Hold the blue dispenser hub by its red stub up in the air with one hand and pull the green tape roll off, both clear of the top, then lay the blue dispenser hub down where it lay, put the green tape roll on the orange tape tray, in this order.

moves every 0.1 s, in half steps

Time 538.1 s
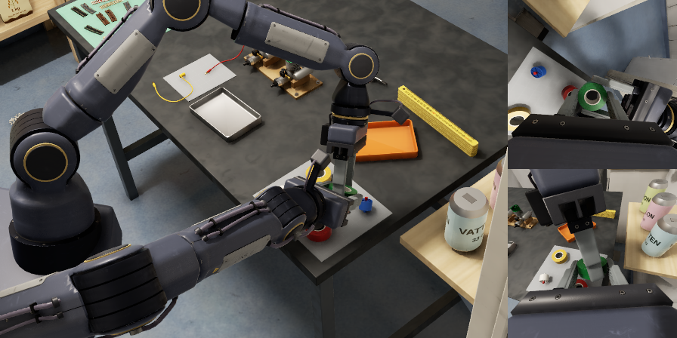C546 R519744464548558566581499441051e444675372 L517743462484583446472444422051e456659500

hold
hold
hold
hold
hold
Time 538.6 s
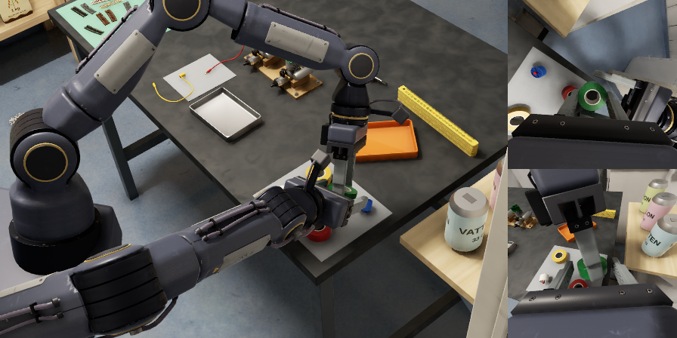C546 R519744464548558566581499441072e444675372 L517743462484583446472444422051e456659500

R492490491502500499504 L503504505
R482478476 L512514518
R470464459500500500509 L522520543504502495500
R463456450 L531518572510506490500
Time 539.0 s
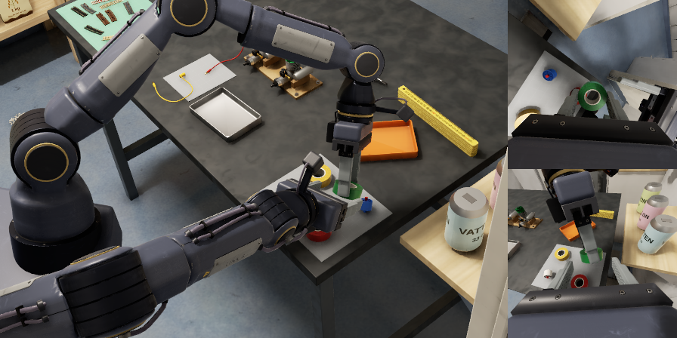C546 R515739459548557566581499441080e442670368 L521746468485584448470446422051e458662501

R462456453500500500512 L538512596518508483500
R466460455 L542508612523508480500
R473472469 L544500615527510478500
R486484483 L542498616527510478500
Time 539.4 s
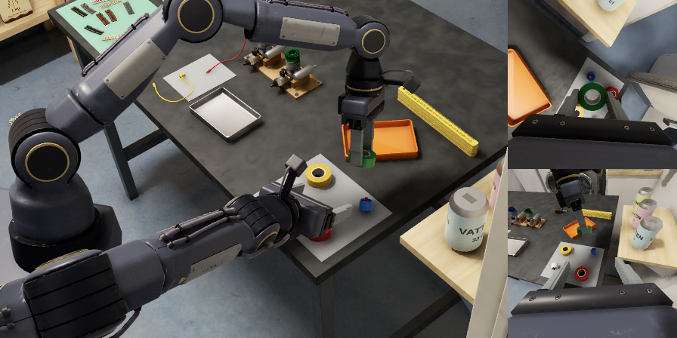C546 R509732451549557566581499441085e437660359 L530747491494592462458463417051e459667503

L541500614527510478500
L541506619526510476500
L539518611526510476500
L536536601525510479500
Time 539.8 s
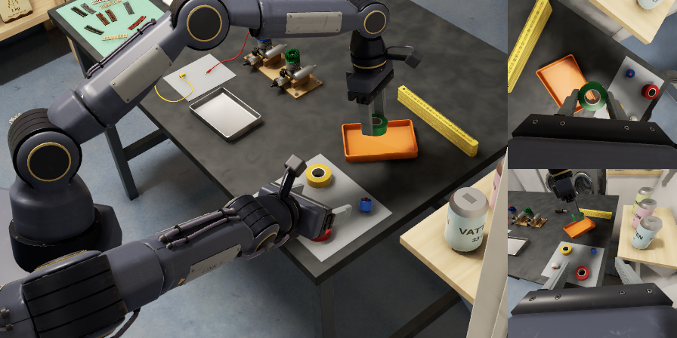C546 R509732451548557566581499441085e437660359 L538750514506598479448486416051e461672505

L528550578523508480500
L516554546519506485500
L505540518512504489500
L501520502
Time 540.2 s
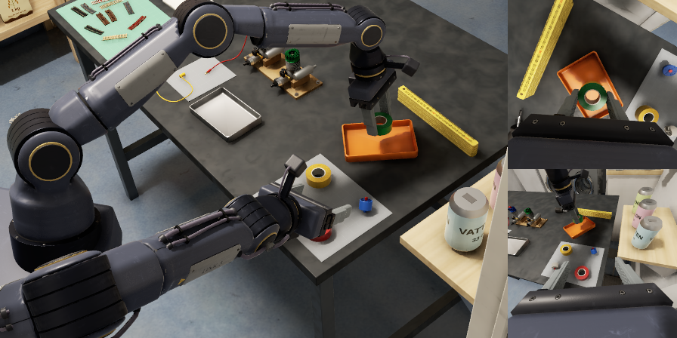C546 R509732451548557566581499441085e437660359 L542760523515598490444500417051e461677507

hold
hold
L496498497
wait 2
L496522500
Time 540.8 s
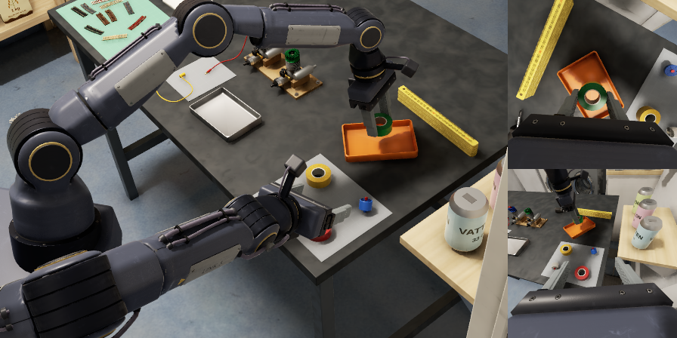C546 R509732451548557566581499441085e437660359 L542760523515598490444500417051e461677507

L494544501
L494550501
L497536499502500499500
L497524499
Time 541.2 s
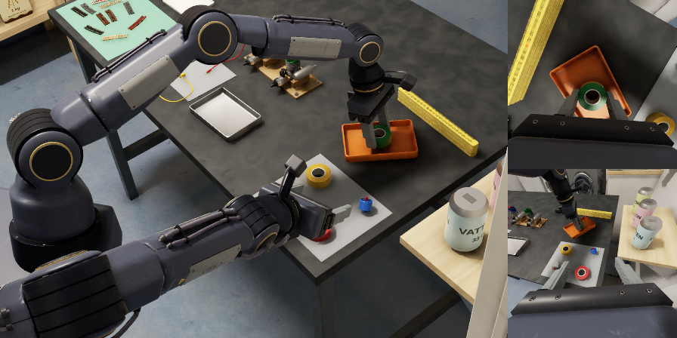C546 R509732451548557566581499441085e437660359 L541770523515598490444500417051e462682507

L496516497
hold
L497500499
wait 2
L497498499500500500512
hold
